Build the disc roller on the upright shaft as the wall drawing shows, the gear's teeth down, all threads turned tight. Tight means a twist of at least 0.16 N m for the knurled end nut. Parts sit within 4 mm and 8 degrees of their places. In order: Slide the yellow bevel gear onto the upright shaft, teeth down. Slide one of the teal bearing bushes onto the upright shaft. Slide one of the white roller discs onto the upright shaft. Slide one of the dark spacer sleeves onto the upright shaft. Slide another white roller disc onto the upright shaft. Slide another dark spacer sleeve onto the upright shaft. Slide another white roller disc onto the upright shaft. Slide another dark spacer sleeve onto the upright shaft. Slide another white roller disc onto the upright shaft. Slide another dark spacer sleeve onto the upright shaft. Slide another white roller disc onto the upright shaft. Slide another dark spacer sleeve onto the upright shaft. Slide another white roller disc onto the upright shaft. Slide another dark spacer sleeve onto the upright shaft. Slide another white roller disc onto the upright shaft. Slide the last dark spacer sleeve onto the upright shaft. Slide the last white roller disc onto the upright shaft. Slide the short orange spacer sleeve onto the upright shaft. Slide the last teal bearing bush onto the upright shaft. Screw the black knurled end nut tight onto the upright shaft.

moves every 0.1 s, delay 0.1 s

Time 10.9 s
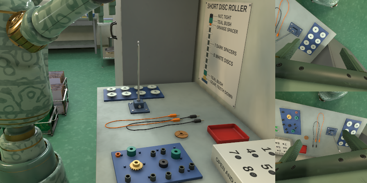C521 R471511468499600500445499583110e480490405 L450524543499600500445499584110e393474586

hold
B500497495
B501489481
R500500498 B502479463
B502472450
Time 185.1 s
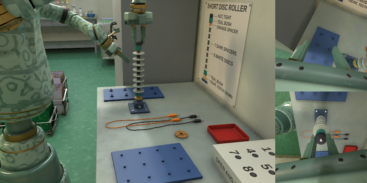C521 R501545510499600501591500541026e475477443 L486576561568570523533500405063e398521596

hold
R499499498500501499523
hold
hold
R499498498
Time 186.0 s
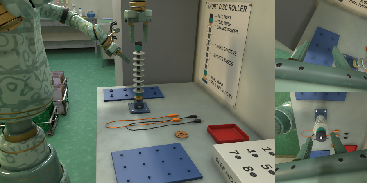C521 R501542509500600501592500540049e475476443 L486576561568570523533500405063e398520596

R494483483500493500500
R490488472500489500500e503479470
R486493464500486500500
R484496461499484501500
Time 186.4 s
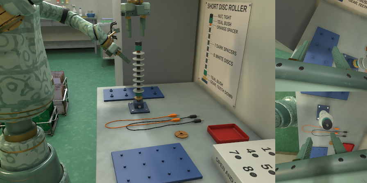C521 R498535500501600502586499551049e476468434 L486576561568570523533500405063e398521596

R484497459499484501500
R485497459499484501500
R484497460499484501500
R485498463499485501500
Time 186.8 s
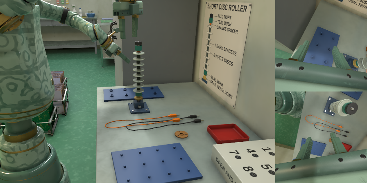C521 R491534483500600501571499571049e477463415 L486576561568570523533500405063e398521596

R489498472499489501500
R493499482499493501500
R496500491
hold
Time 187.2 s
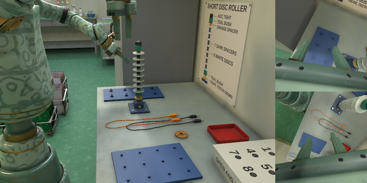C521 R486533472500600501560499580049e477462403 L486576561568570523533500405063e398521596

hold
hold
hold
hold
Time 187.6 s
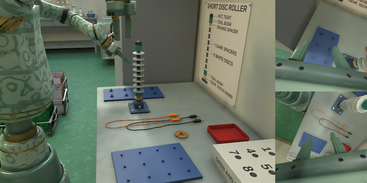C521 R486533472499600501560500580049e477462402 L486576561568570523533500405063e398521596

hold
hold
hold
hold
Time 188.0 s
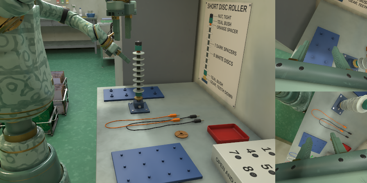C521 R486533472499600501560500580049e477462402 L486576561568570523533500405063e398521596

done
